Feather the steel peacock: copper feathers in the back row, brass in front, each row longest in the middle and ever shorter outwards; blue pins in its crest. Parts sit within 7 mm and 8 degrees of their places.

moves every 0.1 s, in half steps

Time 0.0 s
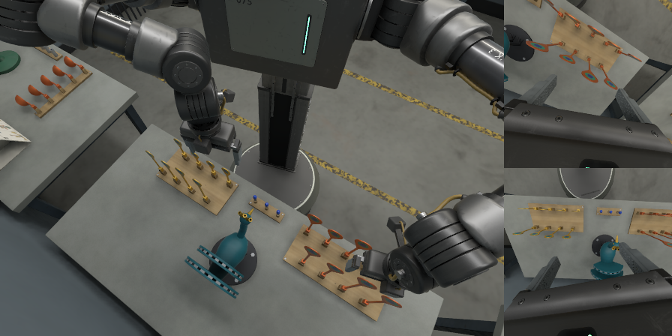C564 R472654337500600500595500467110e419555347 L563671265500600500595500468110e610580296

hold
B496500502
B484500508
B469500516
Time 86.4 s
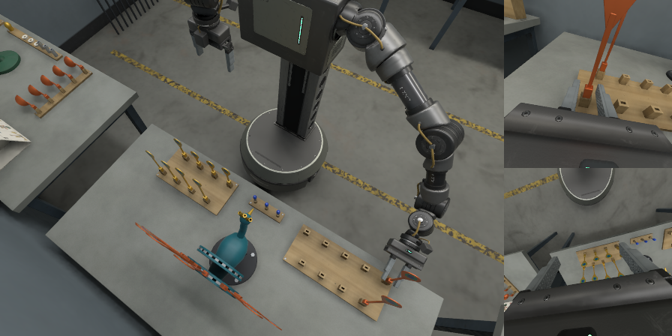C564 R468654418500600500580500440110e427574467 L600744265445526420418500557030e631677358

L500500500500500500478
hold
hold
hold
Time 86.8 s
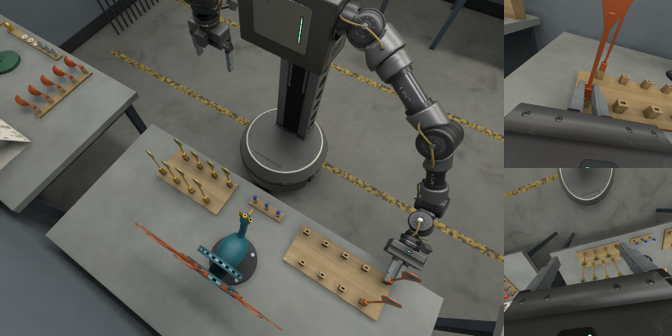C564 R468654418500600500580500440110e427574467 L600744265445526421418500557013e631678358

hold
L500498500500500500495
hold
L500490500
L500482500
L500470500
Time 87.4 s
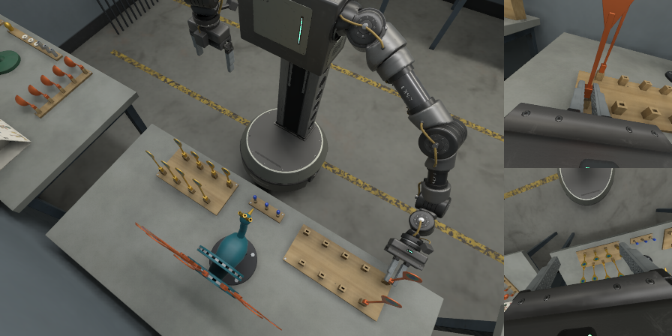C564 R468654418500600500580500440110e427574467 L600742265445527421418500557013e632676357

L499464502
L499464502
L499470502
L500482500
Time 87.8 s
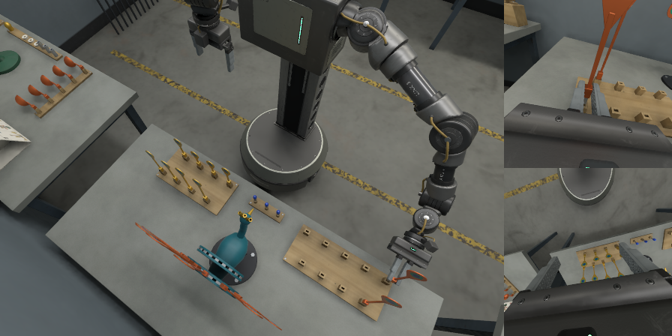C564 R468654418500600500580500440110e427574467 L600737265445526420418500557013e635669357

hold
hold
hold
L491494502
L480486503
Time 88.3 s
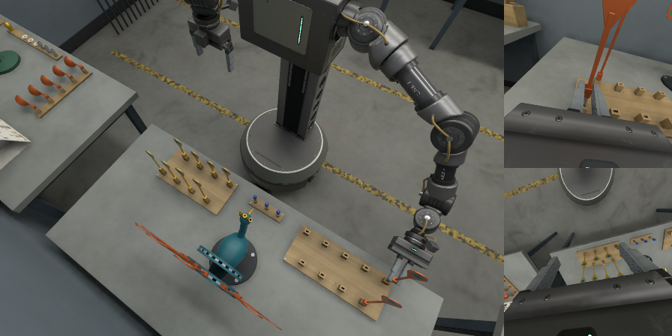C564 R468654418500600500580500440110e427574467 L599736265445526421418500557013e636668357

L462476502499500502500
L443468503501500504500
L421458500504500507500
L406454500507502510500
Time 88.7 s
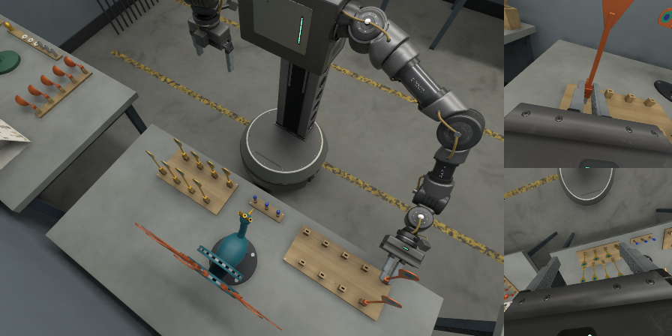C564 R468654418500600500580500440110e427574467 L590730265445526421417497556013e637663357

L394454501510502515500
L390458500512502518500e480480482
L390460500513502518500e472484475
L388464497515502519500
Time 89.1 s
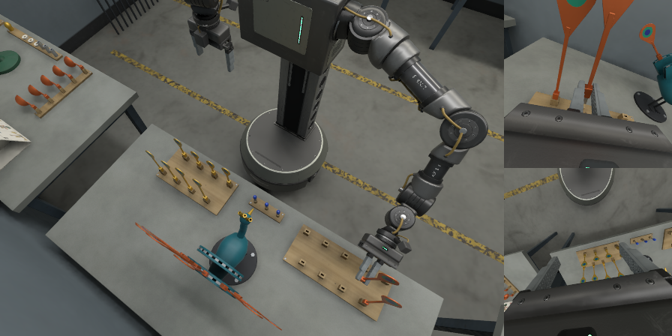C564 R468654418500600500580500440110e427573467 L568722265441525423419484557013e634659354

L392468498515502521500
L390466498514500523500
L393466496514500523500
L393466496515500521500
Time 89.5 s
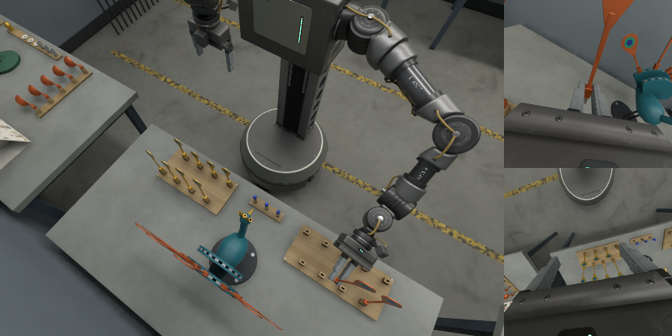C564 R468654418500600500580500440110e427574467 L550717265438525426422469555013e626658349

L395466495515500521500
L394466493515500521500
L395462491514500523500
L395462491514500523500e436498476
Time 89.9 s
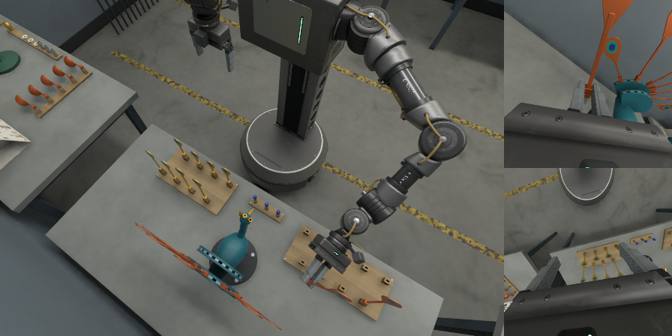C564 R468654418500600500580500440110e427573467 L527709263434523429429450550013e616659344

L395460489515500521500
L396458487515500521500
L395456482515498521500
L397460481513498518500
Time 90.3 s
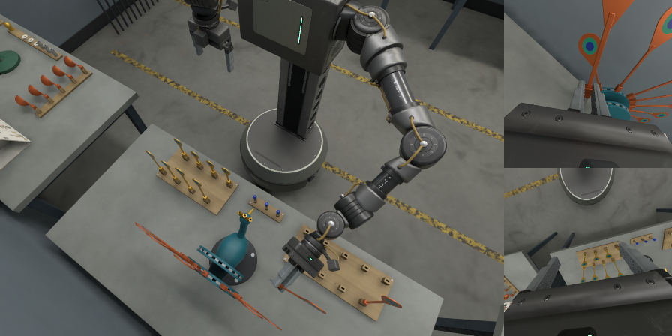C564 R468654418500600500580500440110e427573467 L506702261431520431437435544013e602659340

L400462478510498517500
L410468474508498515500
L424480476506498510500
L440490479503500505500
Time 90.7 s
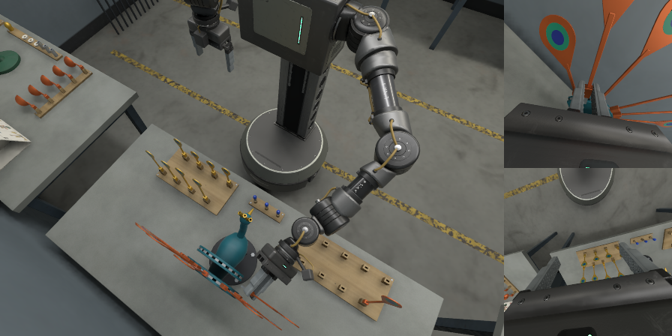C564 R468654418500600500580500440110e427573467 L488696256429518431444426538013e586661338

L459502484501500502500
L476504489
hold
L498500499
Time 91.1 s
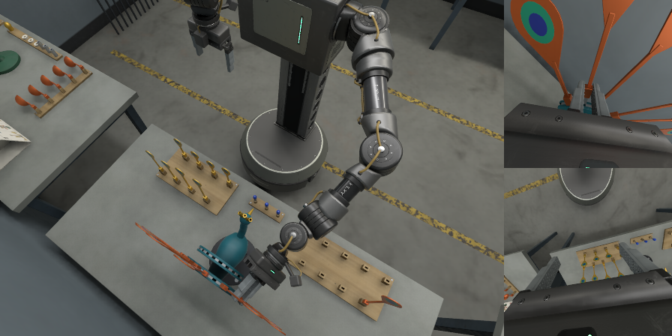C564 R468654418500600500580500440110e427573467 L482696253429518432445425538013e578662338

hold
hold
L499500502499500498500
L498502501
L495504505
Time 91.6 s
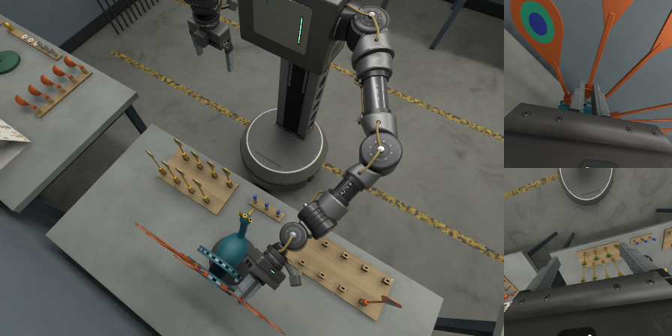C564 R468654418500600500580500440110e427573467 L482697253429518431444426538013e578662338

L491508508
L487510509e489500501
L485514510
L484516512
